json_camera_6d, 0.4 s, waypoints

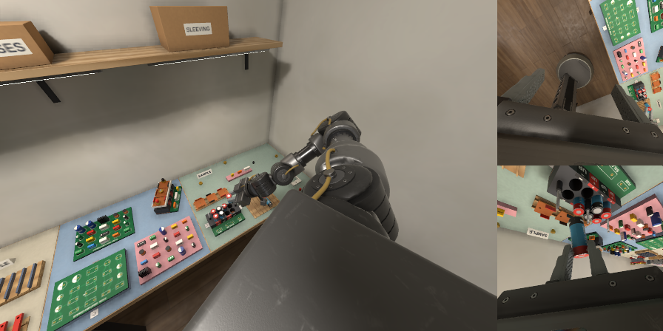R -79 143 757, -65 34 67, -18 79 -58, 25. L -470 237 111, 0 72 69, 14 -69 71, 110. Base. Head -52 44. Camera 806, 0 -72 -69
{"right": {"position": [-0.079, 0.143, 0.757], "rotation": [0.735, 0.502, 0.456, -0.182, 0.793, -0.581], "gripper": 0.025}, "left": {"position": [-0.470, 0.237, 0.111], "rotation": [-0.990, -0.094, 0.102, 0.139, -0.688, 0.713], "gripper": 0.110}, "base": [0.000, 0.000, 0.000], "head": [-0.910, 0.765]}

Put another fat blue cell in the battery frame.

{"right": {"position": [-0.098, 0.167, 0.770], "rotation": [0.672, 0.659, 0.338, -0.300, 0.659, -0.690], "gripper": 0.000}, "left": {"position": [-0.470, 0.237, 0.111], "rotation": [-0.990, -0.093, 0.102, 0.139, -0.688, 0.713], "gripper": 0.110}, "base": [0.000, 0.000, 0.000], "head": [-0.910, 0.765]}
